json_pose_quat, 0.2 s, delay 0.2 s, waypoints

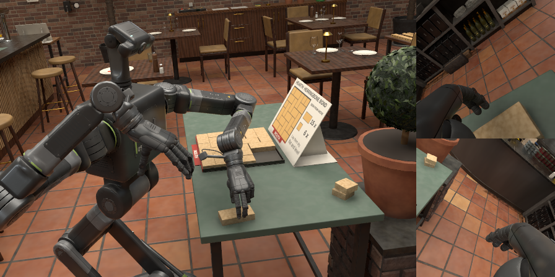R 331 -291 349, 0 0 -100, 94 35 0, 96, tips 15 -12 123, 21 106 124, 4 106 125, -13 107 122, -28 104 102. L 384 31 47, 0 0 -100, -62 79 0, 74, tips 15 -2 125, 24 -92 125, 6 -92 126, -10 -40 66, -21 -39 59. Base. Camera 784 -969 783, -40 82 -41, 91 41 -7
{"right": {"position": [0.331, -0.291, 0.349], "rotation": [0.000, -0.571, -0.821, -0.003], "gripper": 0.096, "thumb": [0.015, -0.012, 0.123], "index": [0.021, 0.106, 0.124], "middle": [0.004, 0.106, 0.125], "ring": [-0.013, 0.107, 0.122], "little": [-0.028, 0.104, 0.102]}, "left": {"position": [0.384, 0.031, 0.047], "rotation": [0.001, 0.328, -0.945, 0.000], "gripper": 0.074, "thumb": [0.015, -0.002, 0.125], "index": [0.024, -0.092, 0.125], "middle": [0.006, -0.092, 0.126], "ring": [-0.010, -0.040, 0.066], "little": [-0.021, -0.039, 0.059]}, "base": [0.000, 0.000, 0.000]}

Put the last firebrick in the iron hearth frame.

{"right": {"rotation": [0.000, -0.577, -0.817, -0.003]}, "left": {"position": [0.383, 0.034, 0.037], "gripper": 0.071, "thumb": [0.015, -0.004, 0.125], "index": [0.024, -0.089, 0.125], "middle": [0.006, -0.089, 0.126], "little": [-0.021, -0.040, 0.059]}}
